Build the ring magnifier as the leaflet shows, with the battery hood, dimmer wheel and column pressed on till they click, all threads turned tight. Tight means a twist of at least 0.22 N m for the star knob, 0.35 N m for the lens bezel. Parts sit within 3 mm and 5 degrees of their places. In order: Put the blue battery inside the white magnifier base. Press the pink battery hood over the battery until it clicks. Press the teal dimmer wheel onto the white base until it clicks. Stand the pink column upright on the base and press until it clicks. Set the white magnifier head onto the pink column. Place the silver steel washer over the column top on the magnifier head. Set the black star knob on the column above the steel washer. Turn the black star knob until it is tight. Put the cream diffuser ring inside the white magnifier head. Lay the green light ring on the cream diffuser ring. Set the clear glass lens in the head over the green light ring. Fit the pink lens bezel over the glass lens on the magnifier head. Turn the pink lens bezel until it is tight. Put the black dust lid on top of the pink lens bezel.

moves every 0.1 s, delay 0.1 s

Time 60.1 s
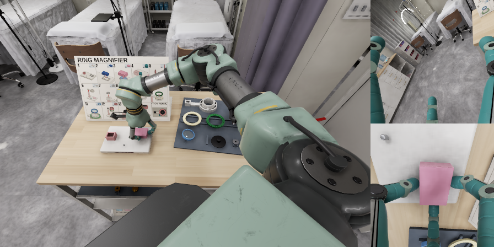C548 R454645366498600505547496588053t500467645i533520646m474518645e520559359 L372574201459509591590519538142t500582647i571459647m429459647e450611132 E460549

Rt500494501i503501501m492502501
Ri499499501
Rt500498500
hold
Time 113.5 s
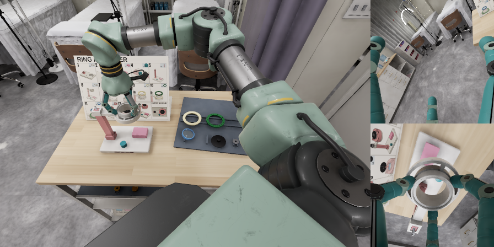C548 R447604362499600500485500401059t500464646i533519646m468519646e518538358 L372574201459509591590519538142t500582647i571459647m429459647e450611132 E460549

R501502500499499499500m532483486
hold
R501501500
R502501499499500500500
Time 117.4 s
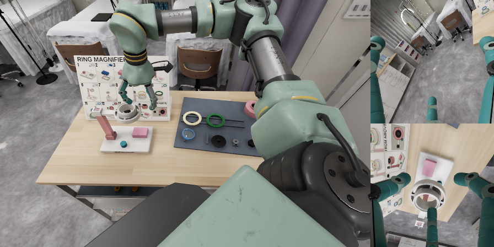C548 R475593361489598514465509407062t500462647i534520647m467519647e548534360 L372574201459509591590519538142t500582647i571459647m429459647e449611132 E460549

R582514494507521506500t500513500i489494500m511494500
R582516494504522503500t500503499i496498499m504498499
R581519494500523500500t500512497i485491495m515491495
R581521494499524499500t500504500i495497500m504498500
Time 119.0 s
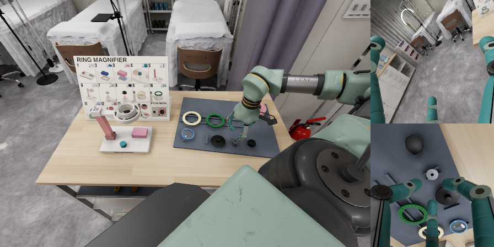C548 R557633357500600500409500459037t500474646i523513646m477513647e615555322 L372574201459509591590519538142t500582647i571459647m429459647e449611132 E460549

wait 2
R500499499
hold
R500504499
R499512499
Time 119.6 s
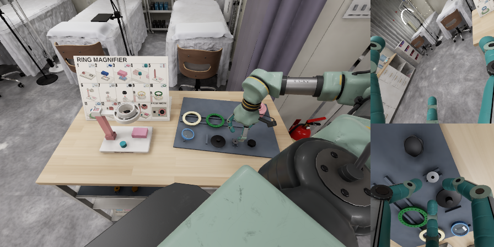C548 R557634357500600500408500460037t500474646i523513646m477513647e615555322 L372574201459509591590519538142t500582647i571459647m429459647e449611132 E460549

R499521499
R499526499
R500526499
R500522499
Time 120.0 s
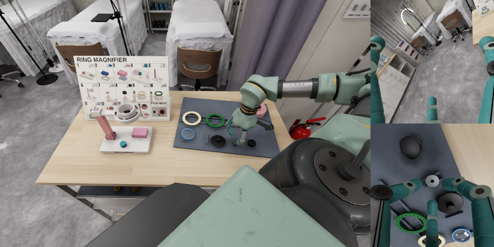C548 R557641357500600500408500460037t500474646i523513646m477513647e613555325 L372574201459510591590519538142t500582647i571459647m429459647e449611132 E460549

R500514499
R500507499
hold
hold
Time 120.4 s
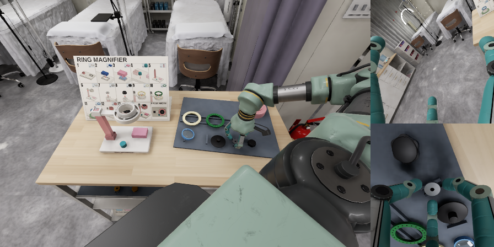C548 R557646357500600500408500460037t500474646i523513646m477513647e611555327 L372574201459510591590519538142t500582647i571459647m429459647e449611132 E460549

Rt500508500i493496500m507496500
Rt500512500i490495500m510494500
Rt500512500i489494500m511494500
Rt500502499i497498499m503498499
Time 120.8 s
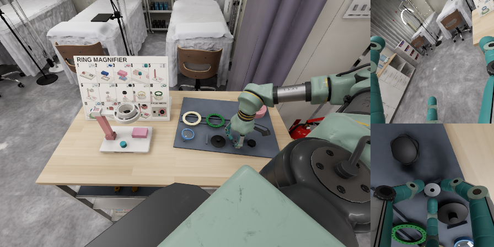C548 R557646357500600500408500460019t500484647i515509647m485509647e611555327 L372574201459510591590519538142t500582647i571459647m429459647e449611132 E460549

Rt500503497i494497496m506496496
Rt500503498i494497496m506496496
Rt500506498i493496497m507496497
Rt500505499
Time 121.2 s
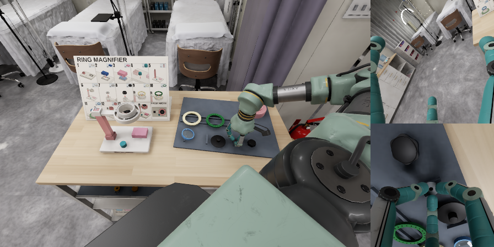C548 R557646357500600500408500460013t500485645i512507645m488507645e611555327 L372574201459509591590519538142t500582647i571459647m429459647e449611132 E460549

Ri494497498
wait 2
R500497499
R500494499
R500490499t500504499i496497498m505497498
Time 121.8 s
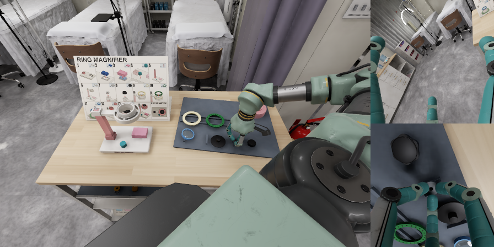C548 R557645357500600500408500460013t500485646i512507646m488507646e611555326 L372574201459510591590519538142t500582647i571459647m429459647e449611132 E460549

R500486499t500503499i497498498m504498498
R500483499
R499478499501499500500
R492467500503496501500
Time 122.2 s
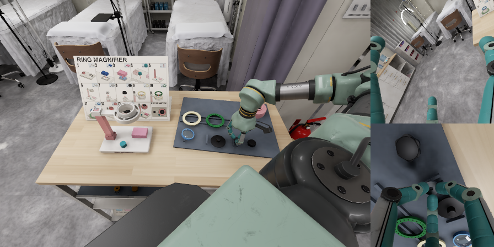C548 R556639357500600500409500459013t500485646i512507645m488507646e613555324 L372574201459510591590519538142t500582647i571459647m429459647e449611132 E460549

R482456500505492504500
R469449499510488508500
R458449499515485513500
R451455499519483517500i496498498m504497498
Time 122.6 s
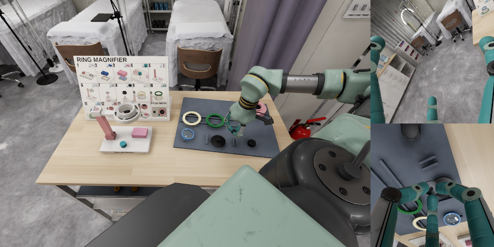C548 R547625357491599510414498449013t500485646i513507645m488507646e615554322 L372574201459510591590519538142t500582647i571459647m429459647e449611132 E460549

R449461499520481519500t500504498i495497498m505497498e504505493
R447467500519480520500t500505498i494497498m506496497e503506496
R445469500517479520500e499505502
R440471501515477519500
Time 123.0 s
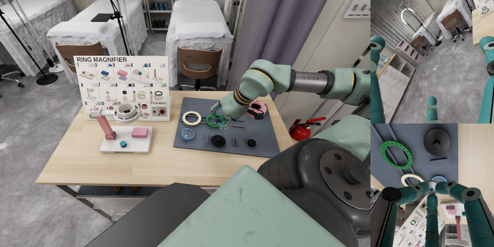C548 R529613358466590526429494430013t500486646i512507646m488507646e615556321 L372573202459509591590519538142t500582647i571459647m429459647e449611132 E460549

R436472502512475516500
R432474502509474511500
R430475503507473506500
R429476503507473503500
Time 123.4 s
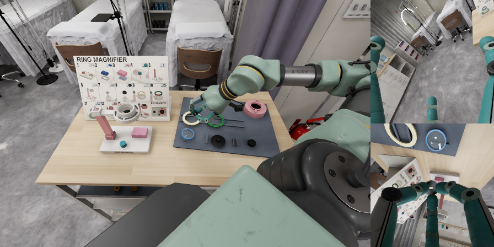C548 R506604359446581523454494412013t500486646i512507646m488507646e606552332 L372573201459509591590519538142t500582647i571459647m429459647e449611132 E460549

R428478503508473502500
R428480502508473502500e440477544
R428481502508474502500e438475539
R428482502508474498500
